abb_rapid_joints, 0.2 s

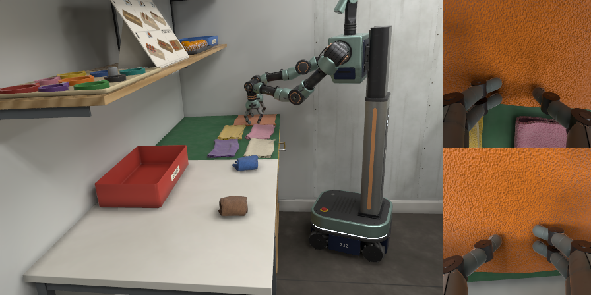R joints 63 -16 18 -7 -80 -4, 664 -58 20, 3 2 -100, 94 33 3, 40, tips 0 -29 145, 12 28 147, -12 28 147. L joints 38 -12 64 -6 -102 26, 605 119 20, 1 -7 -100, -94 -33 2, 39, tips 0 29 146, 12 -28 147, -12 -27 147. Torso joints 672. Base. Camera -352 2163 630, 48 -81 -32, -87 -49 -7
T_ROB_R: MoveAbsJ [63.2,-16.2,17.8,-6.8,-80.1,-4.1], vmax, fine, tool0;
T_ROB_R: g_MoveTo 39.8;
T_ROB_R: Set_thumb [0.0,-28.7,145.5];
T_ROB_R: Set_index [11.5,28.2,146.8];
T_ROB_R: Set_middle [-11.5,28.1,146.8];
T_ROB_L: MoveAbsJ [38.4,-12.1,64.1,-5.6,-102.0,25.5], vmax, fine, tool0;
T_ROB_L: g_MoveTo 39.5;
T_ROB_L: Set_thumb [0.0,28.9,145.7];
T_ROB_L: Set_index [11.5,-27.9,147.0];
T_ROB_L: Set_middle [-11.5,-27.4,146.6];
Set_torso [672.0];
Set_base [0.0,0.0,0.0];

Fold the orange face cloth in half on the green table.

T_ROB_R: MoveAbsJ [65.4,-16.0,13.2,-6.3,-77.8,-3.8], vmax, fine, tool0;
T_ROB_R: g_MoveTo 40.1;
T_ROB_R: Set_thumb [0.0,-28.8,145.6];
T_ROB_R: Set_index [11.5,28.3,146.7];
T_ROB_R: Set_middle [-11.5,28.2,146.1];
T_ROB_L: MoveAbsJ [38.2,-12.0,63.1,-5.5,-100.9,25.5], vmax, fine, tool0;
T_ROB_L: g_MoveTo 40.0;
T_ROB_L: Set_thumb [0.0,29.0,145.7];
T_ROB_L: Set_index [11.5,-28.2,147.0];
T_ROB_L: Set_middle [-11.5,-28.4,147.1];
Set_base [0.0,0.1,0.0];
